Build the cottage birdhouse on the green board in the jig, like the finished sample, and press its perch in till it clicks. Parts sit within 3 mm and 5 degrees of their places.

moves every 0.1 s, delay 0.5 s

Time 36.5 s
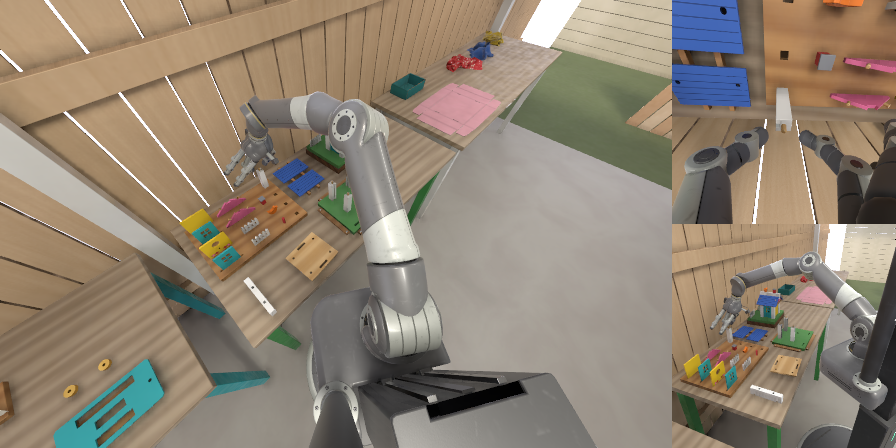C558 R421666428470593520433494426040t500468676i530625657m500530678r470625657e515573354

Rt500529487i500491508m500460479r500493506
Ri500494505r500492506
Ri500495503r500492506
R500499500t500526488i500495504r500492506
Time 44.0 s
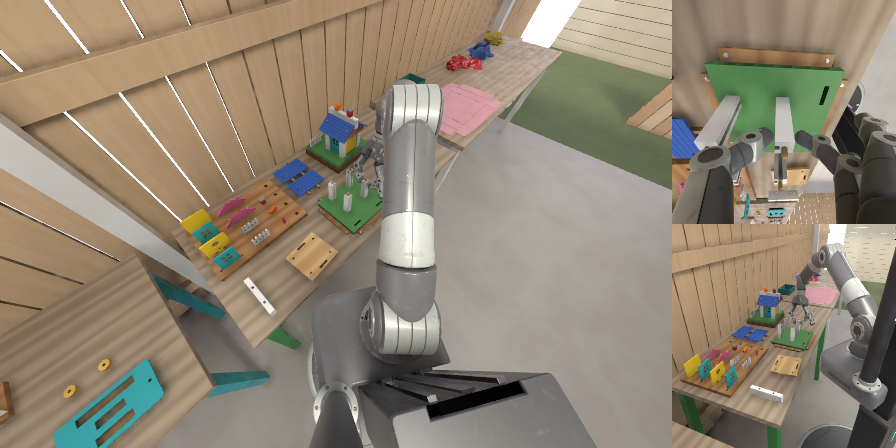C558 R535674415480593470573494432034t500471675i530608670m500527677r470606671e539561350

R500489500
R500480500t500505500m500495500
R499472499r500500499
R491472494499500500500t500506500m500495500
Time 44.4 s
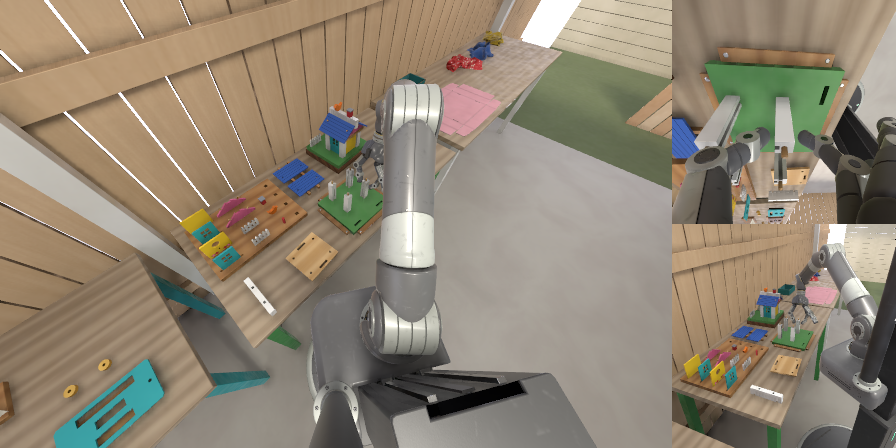C558 R535674415480593470573494432037t500469675i530622659m500529678r470623658e539561350

R478480486t500503499m500496499r500501499
R465488479498499501500t500511496i500499501m500483494r500501499
R454491472t500505499i500501499m500493498r500504497
R449493468498500501500t500512496i500498501m500484494r500500499
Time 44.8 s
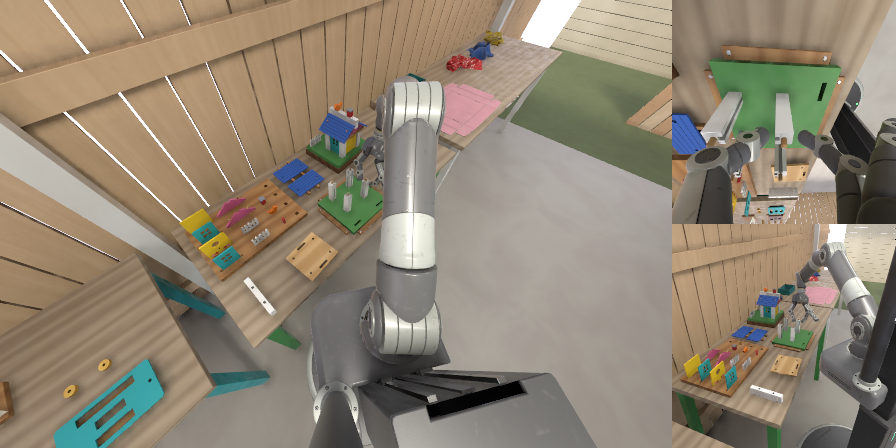C558 R535667415480593470572494431034t500470676i530623659m500527678r470624658e538557347

R447495466498500501500t500497502i500502498m500508503r500504496e484482480
R447497467498499501500i500505496e485485482
R446498467498499501500i500503497e483488483
R446498467498499501500i500504496
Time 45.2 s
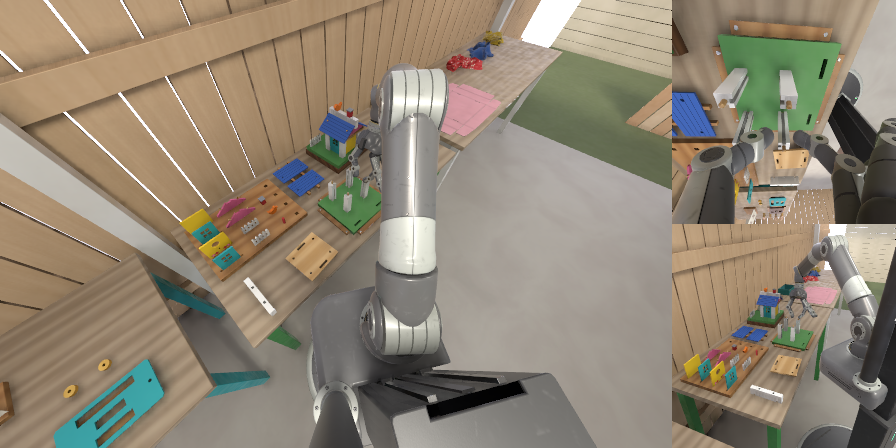C558 R524659408479593469573494432015t500478674i530622659m500516675r470620661e532549340

R446499466498500501500i500502498
R447499467498500501500
R447500467498499502500
R447501467498499502500
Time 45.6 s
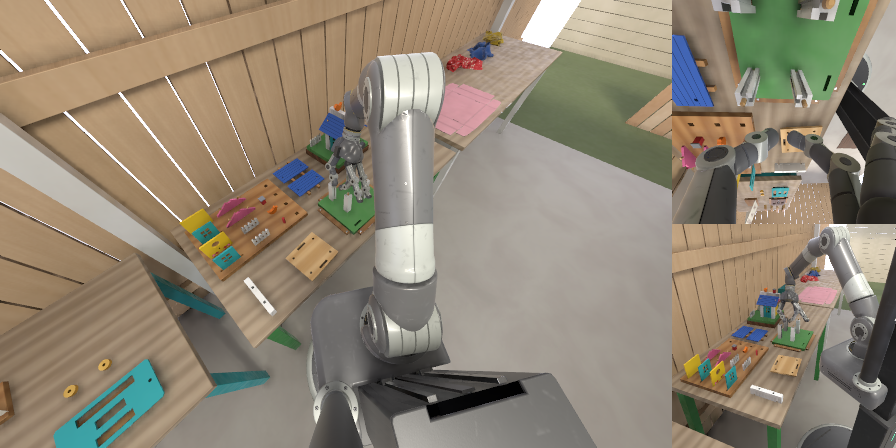C558 R500657393478592467573493432018t500478675i530623659m500519677r470624657e525542332

R447501467498500501500
R446501467498500501500
R446502466498499501500
R447503466498499502500e484503495
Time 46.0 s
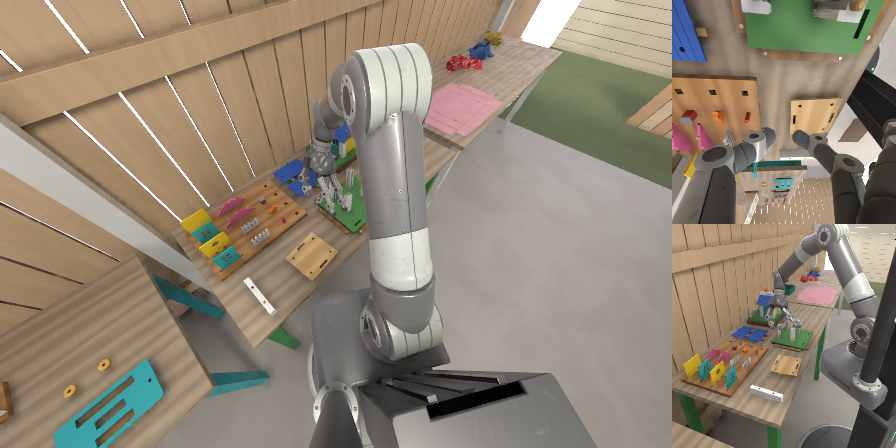C558 R476657378478591464574492433022t500476676i530625657m500522677r470624657e517538325

R447503467498500502500e483504496
R447504468e480505496
R447506467499500501500
R448507467498500502500
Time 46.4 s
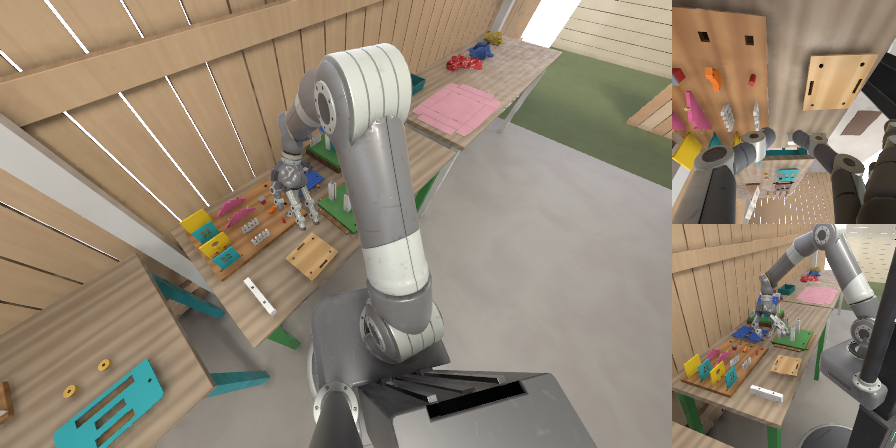C558 R456657365477589461574491434022t500476676i530625657m500522677r470624657e511538322

R450509469498499502500
R458511474
R470513481499500501500
R484512490
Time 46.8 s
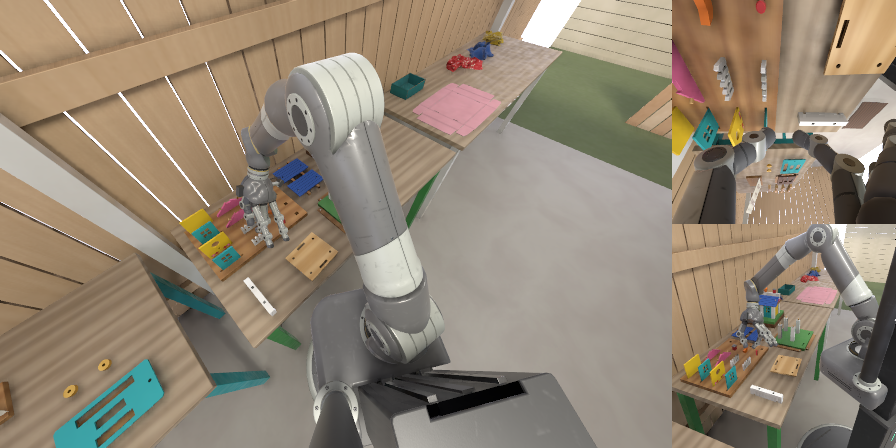C558 R429660348476588459575490435022t500476676i530625657m500522677r470624657e499541319

R495510498
R500508500
R500505500
R500503501
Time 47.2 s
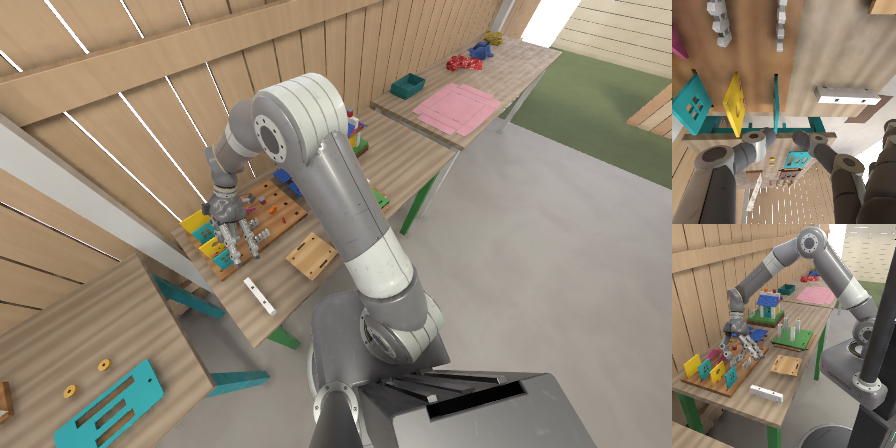C558 R409664335476586456576489436022t500476676i530625657m500522677r470624657e490546318

hold
R501500500
hold
hold
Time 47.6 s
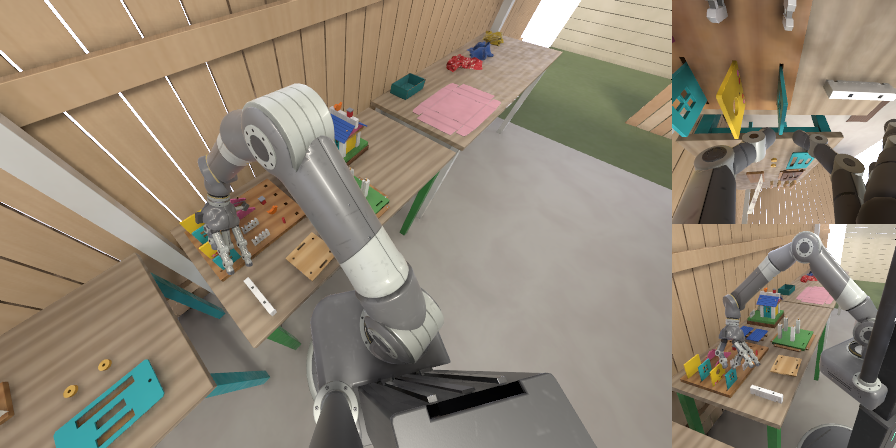C558 R406668333475586456576489436022t500476676i530625657m500522677r470624657e488548319

R501508500t500505500m500496500
R501515500
R501517500t500505500
R500514500t500505500m500496500
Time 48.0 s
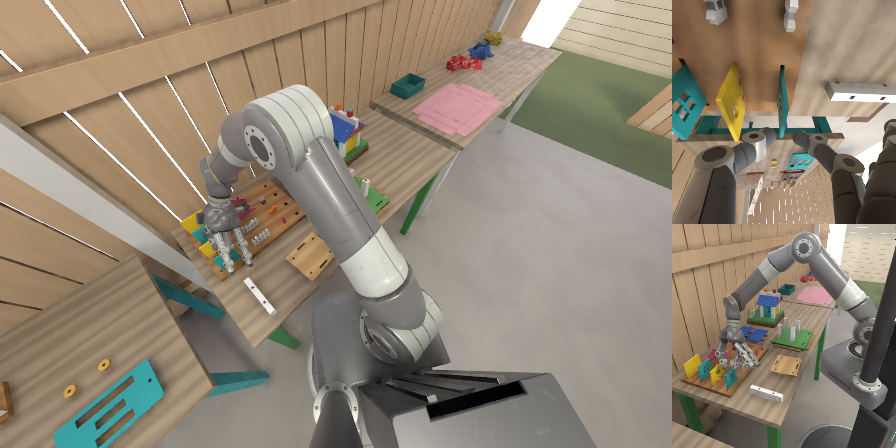C558 R406669333475586456576489435022t500476676i530625657m500522677r470624657e488548319

R500507500500500501500t500505500
Rt500505500m500496500
R501500500t500505500m500496500
Rt500505500m500496500
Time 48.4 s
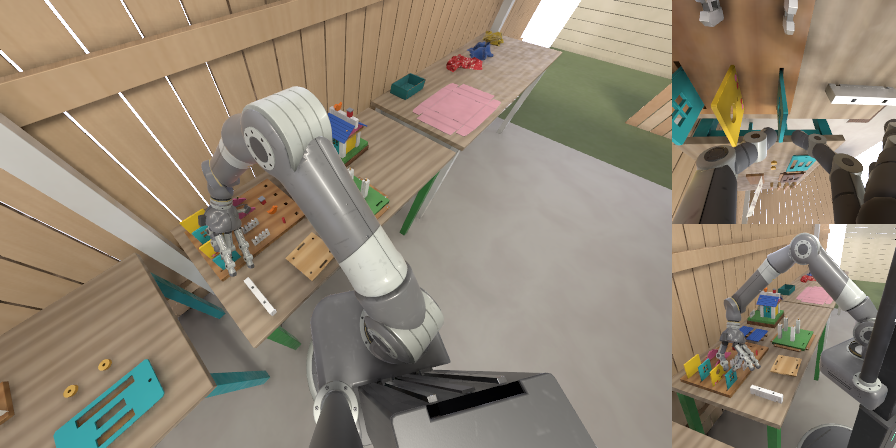C558 R406672333475586456576489436017t500479676i530625657m500519678r470624657e487549320

R500499500t500505500m500496500
R500493500t500509496i500497503m500486494r500497503
R501484501t500518490i500493506m500470484r500494505
R507474504501498500500t500526484i500493506m500459474r500493506
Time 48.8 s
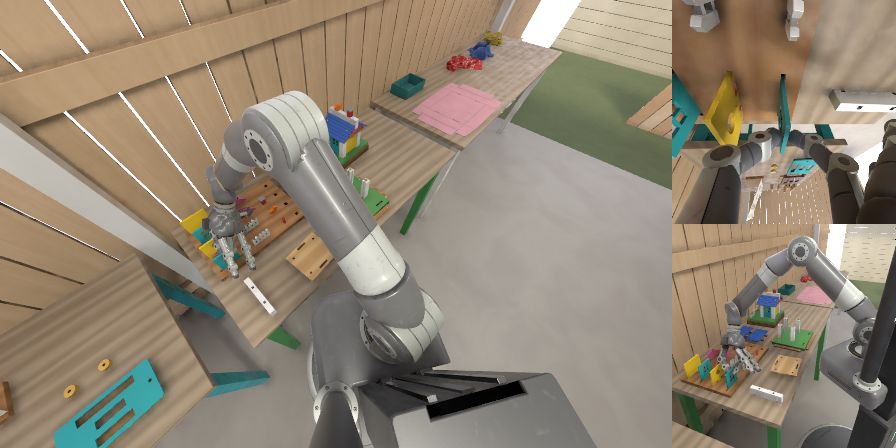C558 R406676333474586456576490436006t500485676i530625657m500515678r470624657e486551322

R514466510502495499500t500525485i500492506m500460475r500492506
R526465520503490499500t500525486i500492506m500459475r500492506
R536467528504486499500i500492506r500492506
R542471534504484499500i500492505r500492505
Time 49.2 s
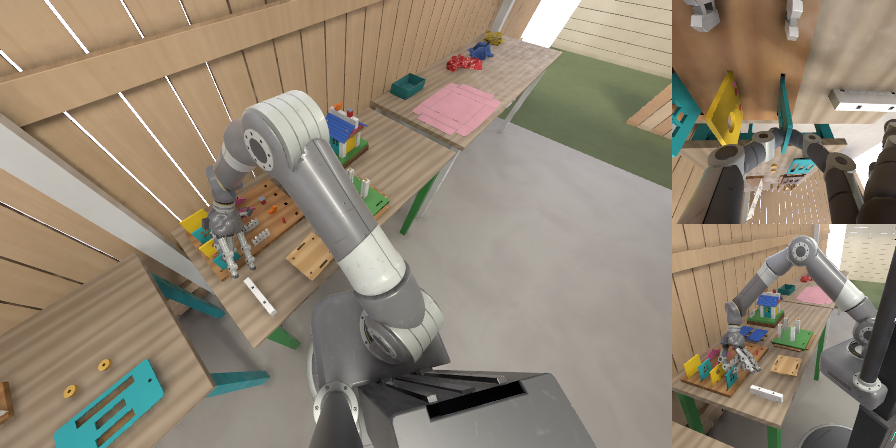C558 R406675333474586456576490436002t500488676i530624657m500513678r470624657e486551321

R545476535504483498500i500492505m500459474r500492505
R546481535503482498500i500492505r500492505e517498510
R547483536503481498500i500492505r500492505
R548485537502481498500r500492504
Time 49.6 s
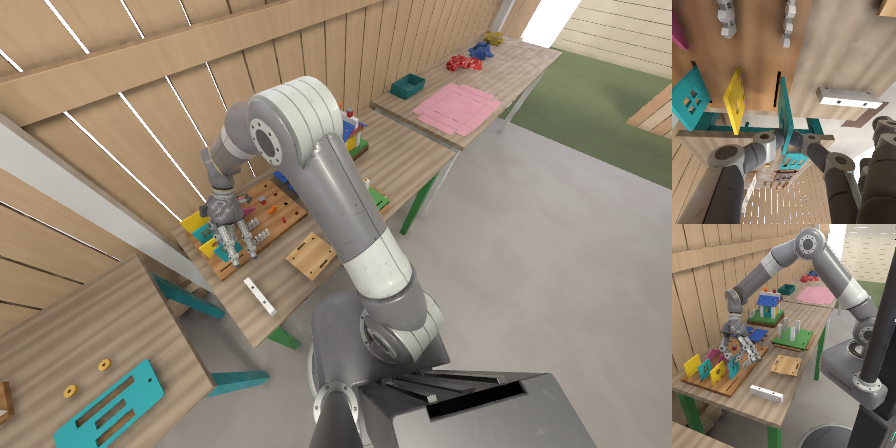C557 R415660339479588457582492444000t500490674i530614666m500512677r470614666e494543318

R547487536502481498500
R547489536501481498500
R548489537501481497500r500497501
R548490537500481497500
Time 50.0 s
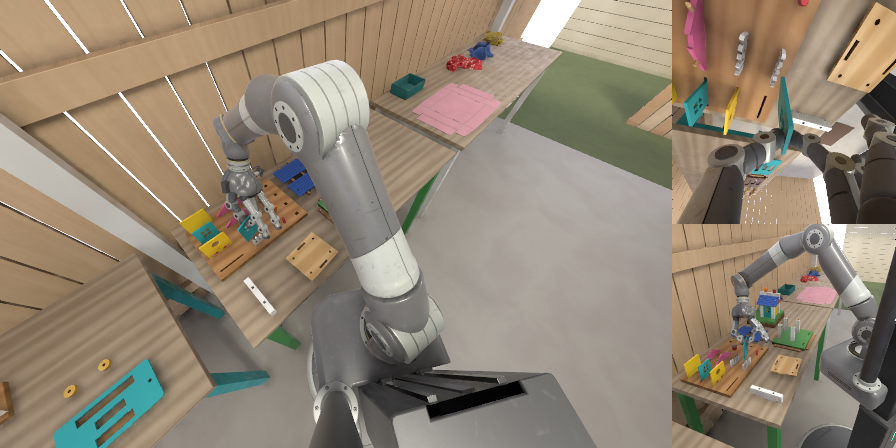C558 R435650355491591459594494466000t500490674i530604672m500512677r470604672e502541321

R547491536499481497500
R548493537499481497500
R548494537498481497500
R548495536497481497500
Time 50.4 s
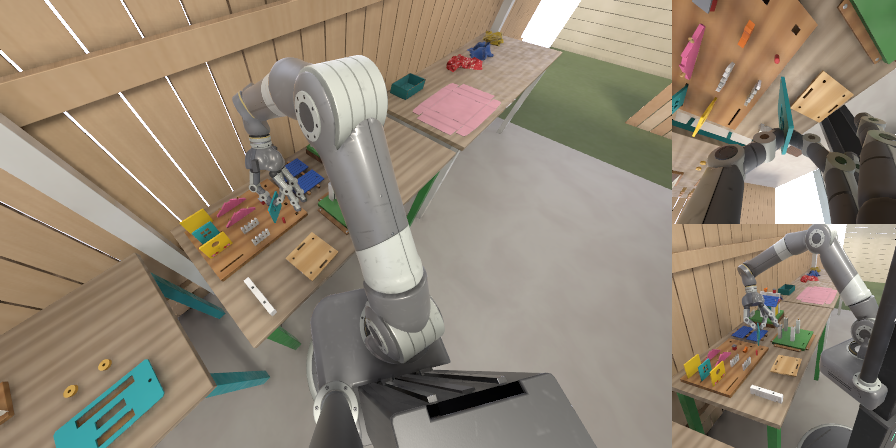C558 R456644371505592461600492494000t500490674i530599675m500512677r470597675e507542325

R548495537497481497500
R548496537496482497500
R547497536496482497500e508518520
R547499536495482497500
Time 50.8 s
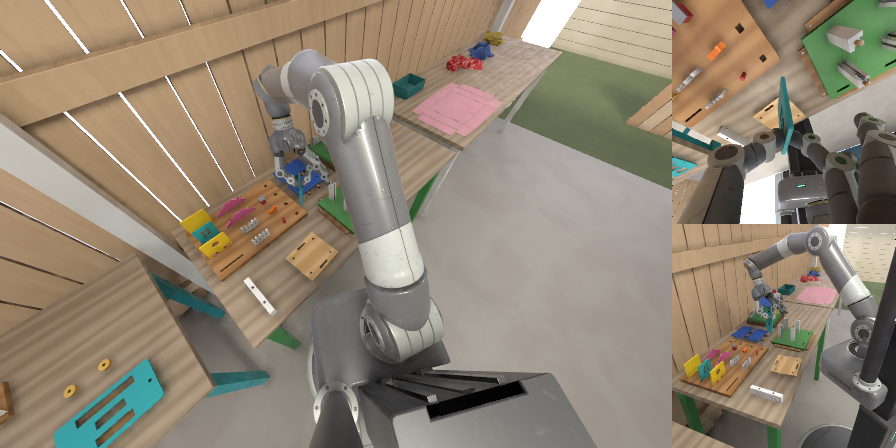C558 R477640387519591463597489523000t500490674i530599675m500512677r470595676e510546332

R547500536495482496500
R545503534495483496500
R539506530495485497500
R527512521496490498500
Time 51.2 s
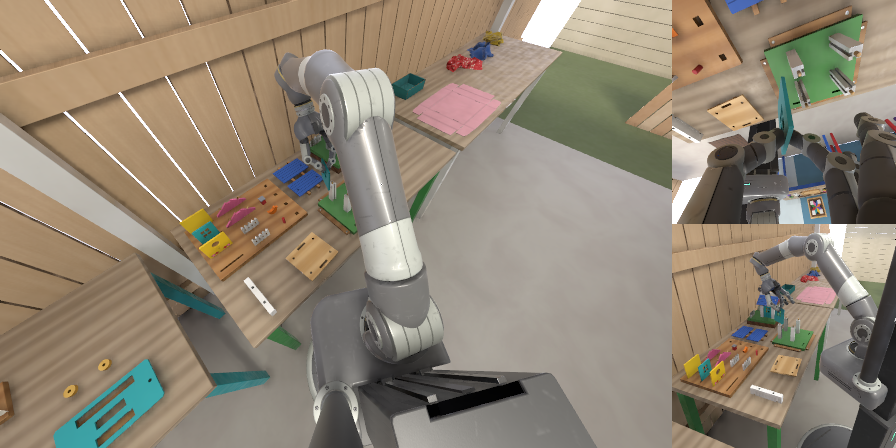C558 R498637404532588466586488549000t500490674i530599675m500512677r470595676e513553340

R515516511498494498500
R505514504
R501510501
R500507500
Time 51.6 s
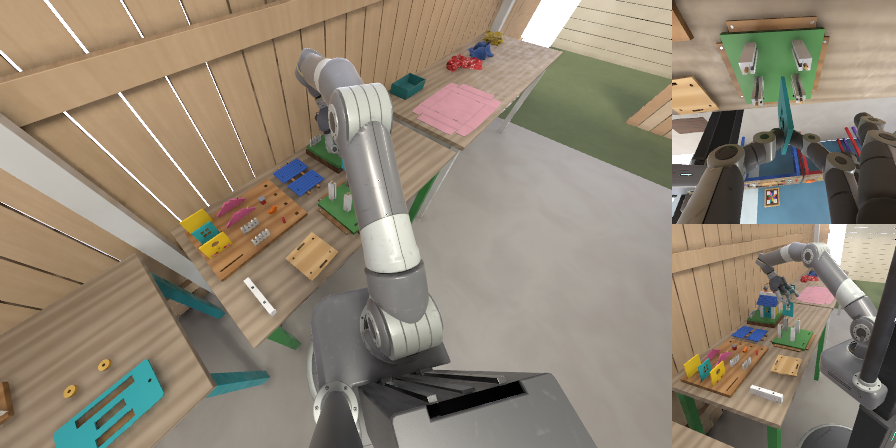C558 R516637418543584468572489569000t500490674i530599675m500512677r470595676e515560347

R500505500
hold
hold
hold
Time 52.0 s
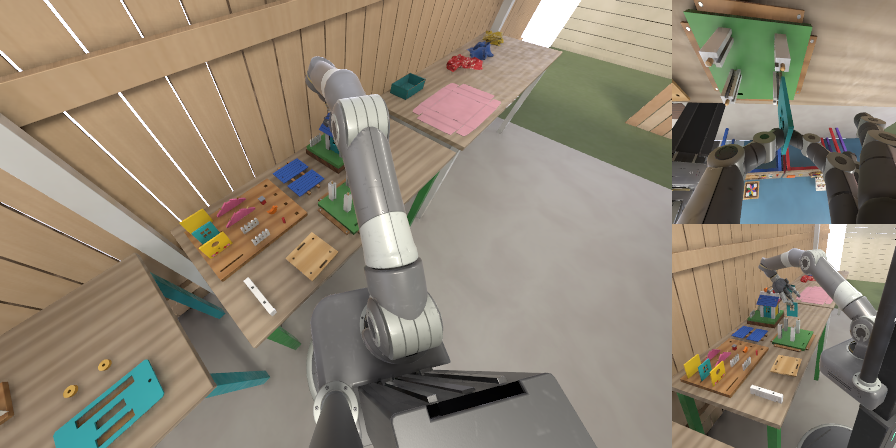C558 R525644424549582469564490576000t500490674i530599675m500512677r470595676e516567352

hold
hold
hold
hold
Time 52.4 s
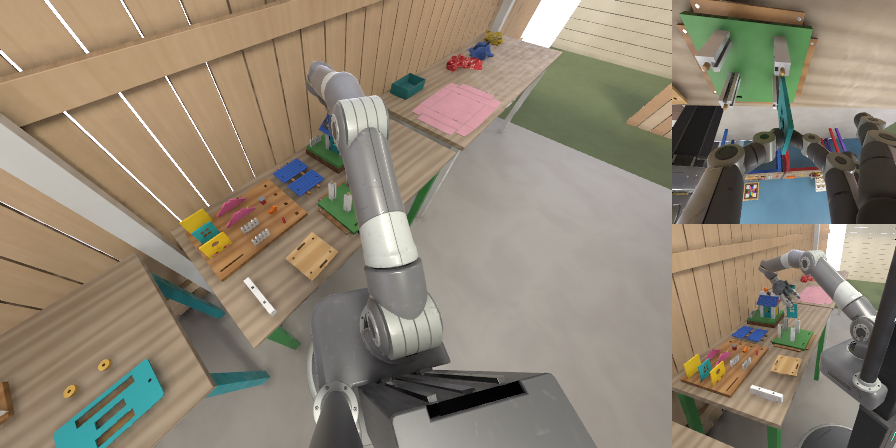C558 R525645424549582470564490576000t500490674i530599675m500512677r470595676e516567352

Rt500524487m500458473
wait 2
R499501498501499499500
R499503497
R499503498
R500503500
R500503500
hold
R499502500
R499503502501500500500
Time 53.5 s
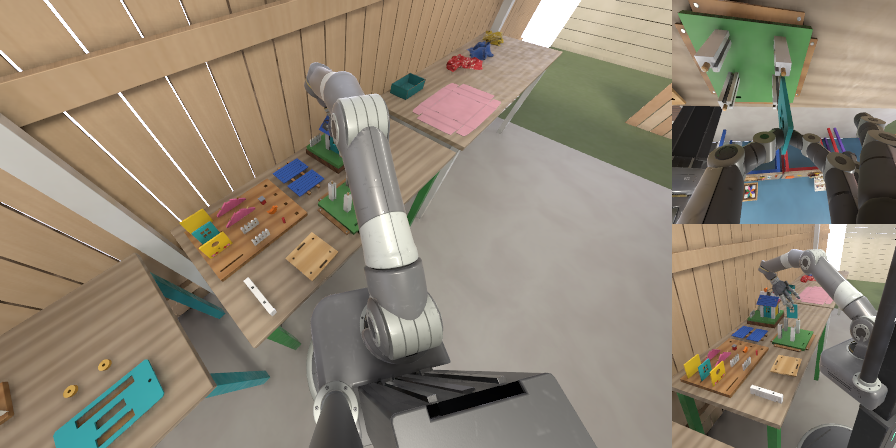C557 R524646423550582471563489577000t500490675i530599675m500512677r470595676e515566351

R500503501502500501500
R501502498502500502500
R502503497502500502500
R502503498502500502500
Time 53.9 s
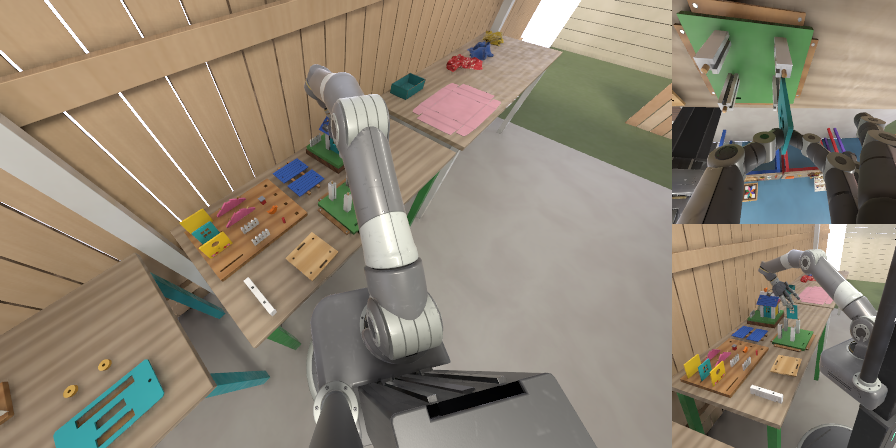C558 R524647423550582471563489577000t500490675i530599675m500512677r470595676e515567351

R502503498502500502500
R502504498502500502500
hold
hold
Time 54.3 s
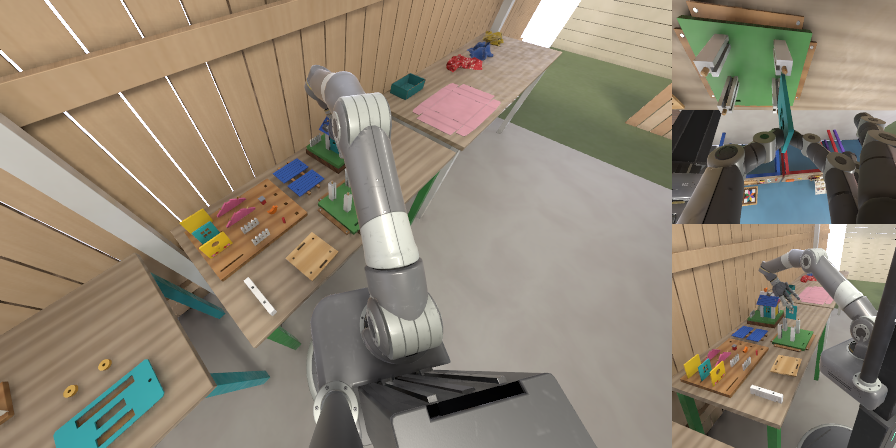C557 R524648423548583473564488576000t500490675i530599675m500512677r470595676e517564350

hold
R500498500
R500494500
R500494500
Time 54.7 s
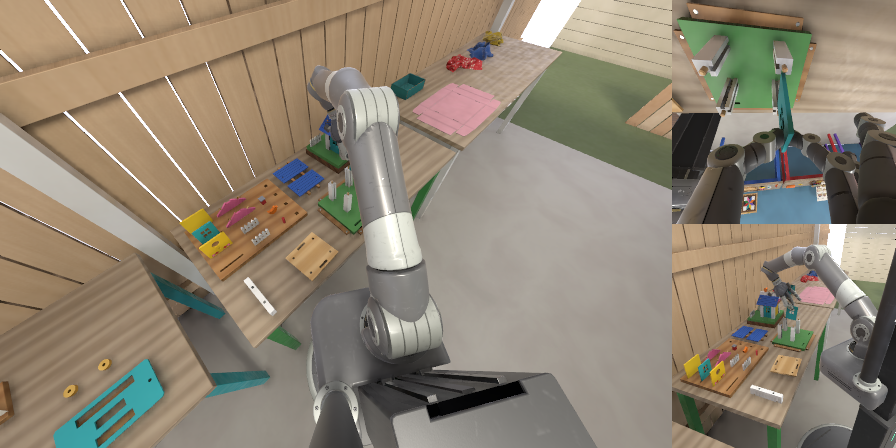C557 R525649422546585476564487576000t500490675i530599675m500512677r470595676e519561348

R501495500
R501495500
R500496500
R500498500
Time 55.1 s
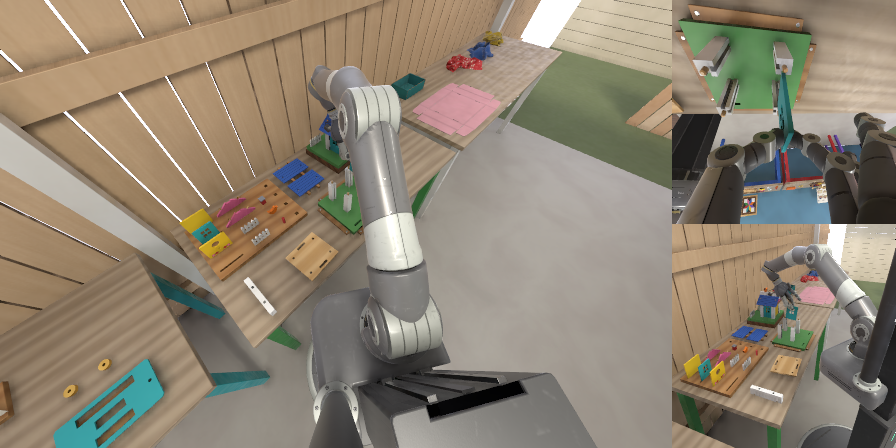C558 R525648422546586476564487576000t500490675i530599675m500512677r470595676e519560348

hold
hold
hold
hold
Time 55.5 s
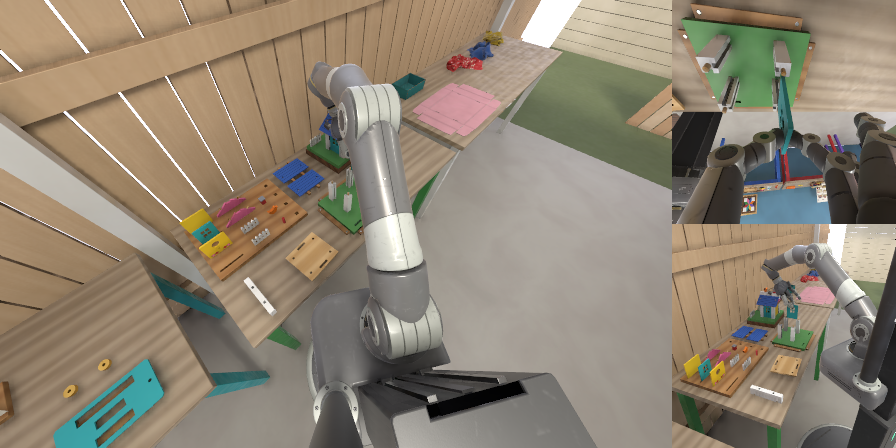C558 R525646422546585476564487576000t500490675i530599675m500512677r470595676e519560347

hold
hold
hold
hold
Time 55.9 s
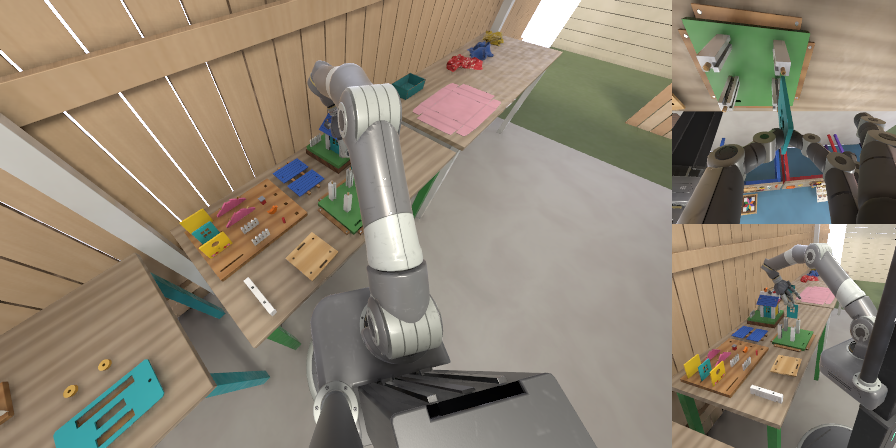C558 R525646422546585475564487576000t500490675i530599675m500512677r470595676e519560347

R500500503496502496500
R499501505491505491500
R497503506490506489500t500523488m500458472
R497503504492505490500
R498501501495503494500
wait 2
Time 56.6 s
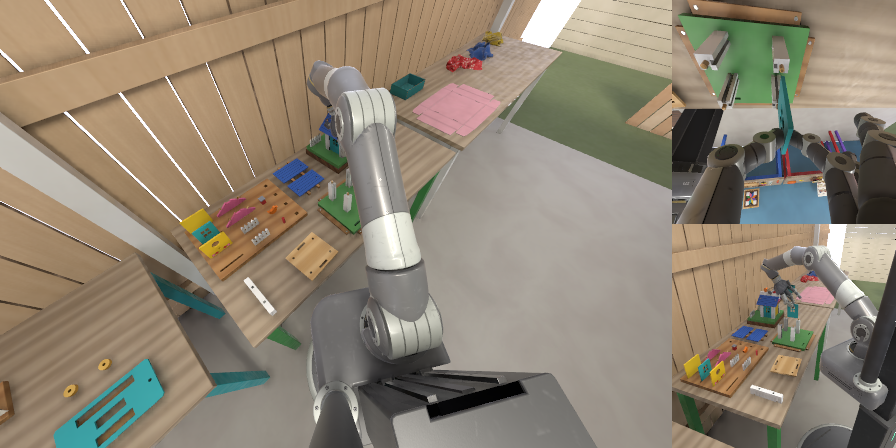C557 R525645423550581469566488574000t500490675i530599675m500512677r470595676e515568352

hold
hold
hold
hold
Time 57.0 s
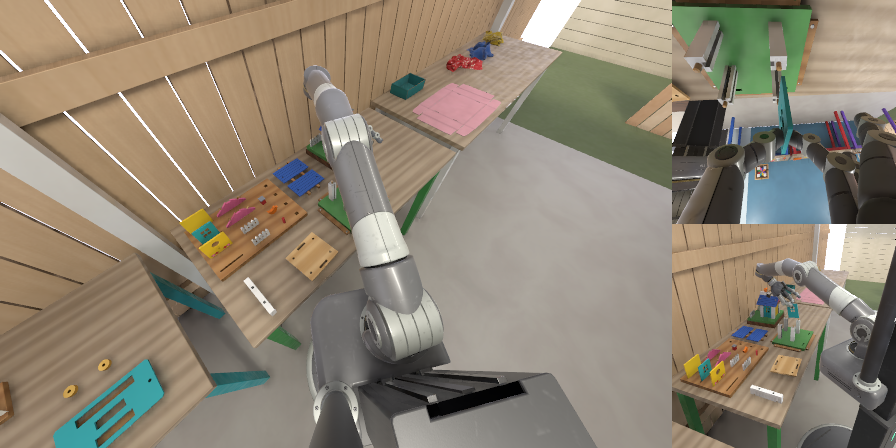C558 R525646424555573460569487572000t500490675i530599675m500512677r470595676e510581357

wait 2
R500501499500501500500
R500502499501503500500
R501502499
R501502500500501500500
R500502500
R500503500
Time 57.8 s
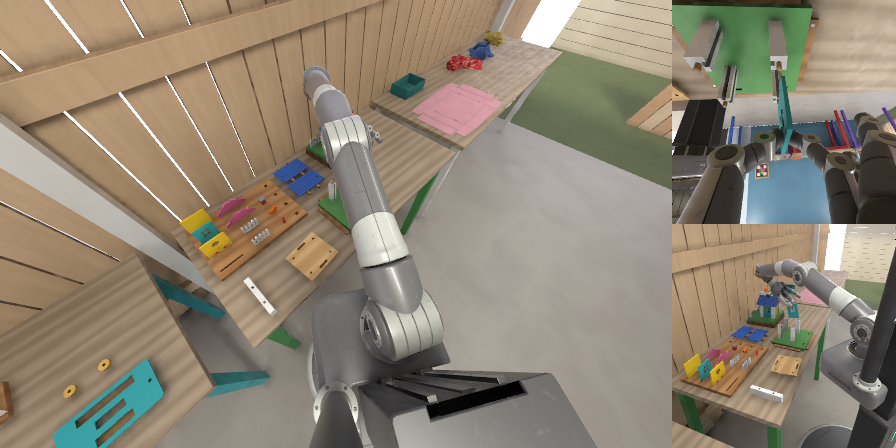C558 R525646424555573460569487572000t500490675i530599675m500512677r470595676e509581357

R499503501
R499503501
R500502500501500501500
R502501498502500503500
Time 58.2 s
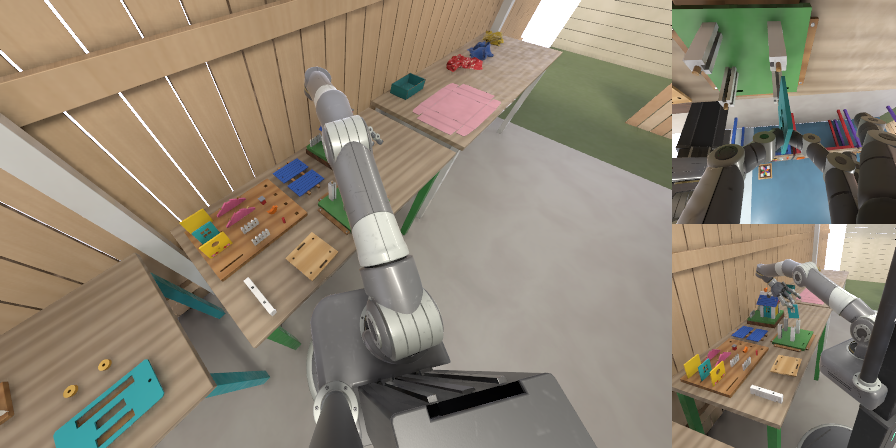C558 R525647424554573459570487570000t500490675i530599675m500512677r470595676e510582357

R503501497503500503500
R502502498503500502500
R501503498502500502500
R503504498502500502500
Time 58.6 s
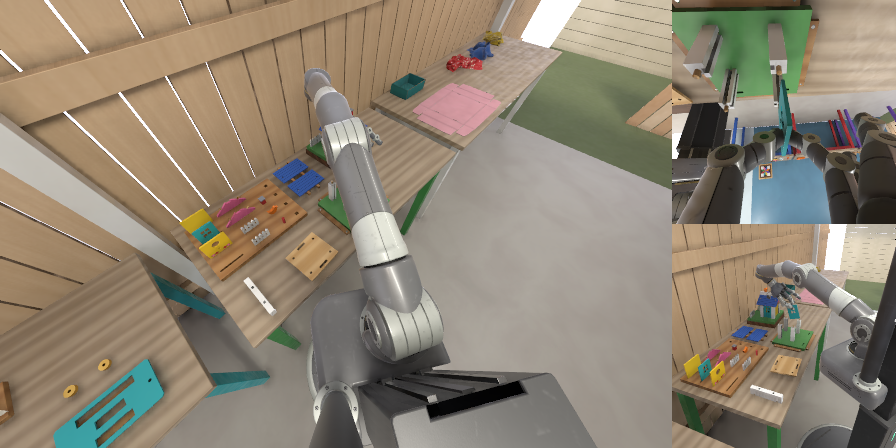C558 R525648424554573459570487570000t500490675i530599675m500512677r470595676e510582357

R503503498501500502500
R502502499
hold
hold
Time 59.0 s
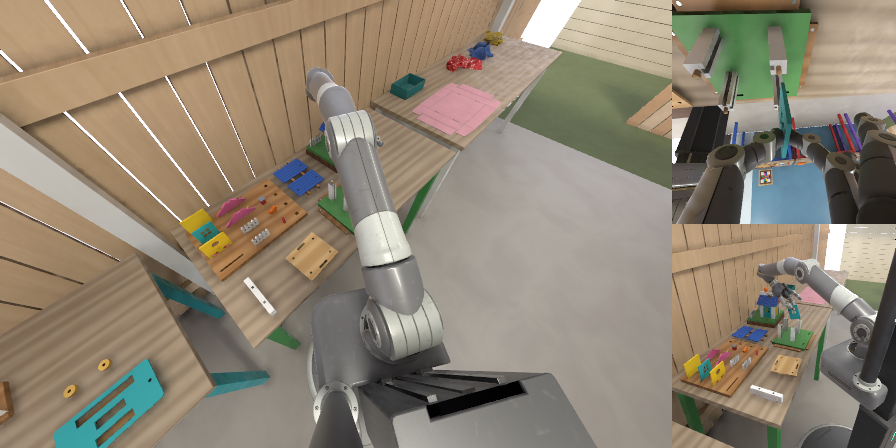C558 R525648423552576462571487569000t500490675i530599675m500512677r470595676e512576355

hold
hold
hold
hold
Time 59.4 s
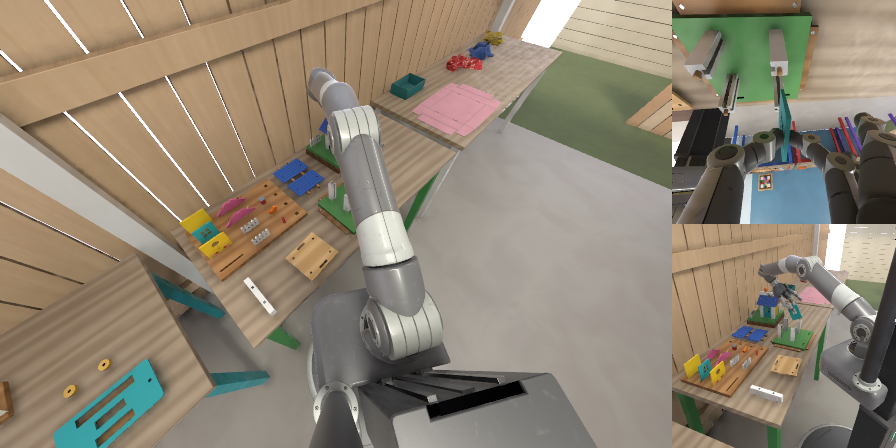C558 R525649423550578463571487569000t500490675i530599675m500512677r470595676e513574355

hold
hold
hold
hold
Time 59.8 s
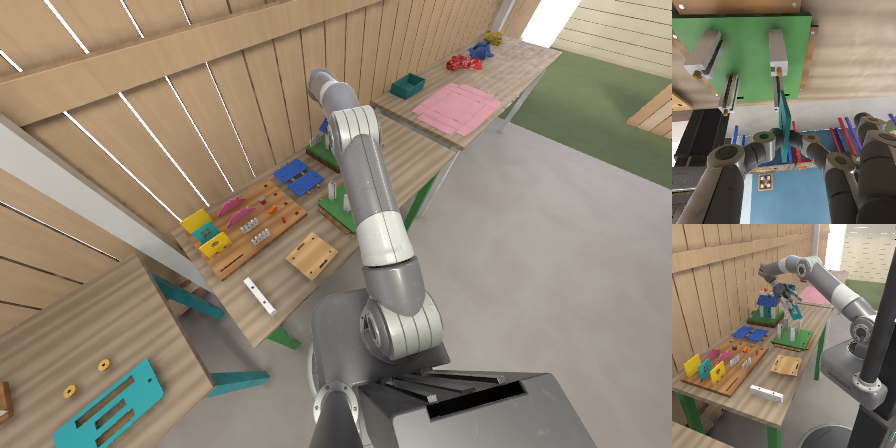C558 R526649423550578463571487569000t500489675i530599675m500512677r470595676e513574355

hold
hold
hold
hold
